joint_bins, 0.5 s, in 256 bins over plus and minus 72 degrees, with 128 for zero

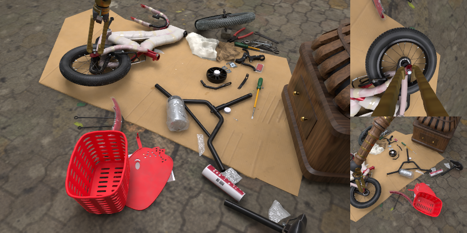R joints 17 101 24 9 39 -129, 1221 -340 179, 30 1 -95, 92 27 29, 25. Camera 759 865 1033, 3 -67 -74, -100 -6 1

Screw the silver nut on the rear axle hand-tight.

128 128 128 127 128 104 47
